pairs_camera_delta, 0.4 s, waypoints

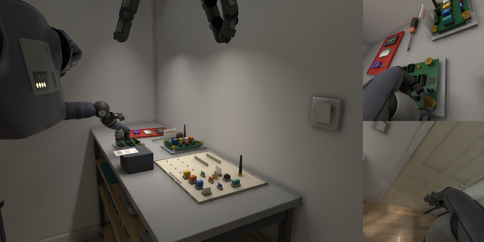R -10 -105 289, 0 98 22, 100 -2 6, 96, tips 15 -12 123, 21 106 124, 4 106 125, -13 107 122, -28 104 102. L -277 122 1181, 0 98 21, -53 18 -83, 7, tips 16 -30 124, 16 -61 125, 6 -44 64, -10 -41 57, -21 -40 52. Base. Camera 414, 0 -98 -21

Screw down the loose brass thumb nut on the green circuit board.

R: position x=+1 y=+1 z=-1 | L: position x=+1 y=-1 z=-1 rotation rx=+0.1 ry=+1.2 rz=-0.2 grip=+7 thumb thumb_x=+0 thumb_y=+6 thumb_z=+0 index index_x=+0 index_y=-3 index_z=+0 middle middle_x=+0 middle_y=+0 middle_z=+1 ring ring_x=+0 ring_y=+1 ring_z=+1 little little_x=+0 little_y=+0 little_z=+2 | base forward=+0 left=+0 turn_left=+0.0
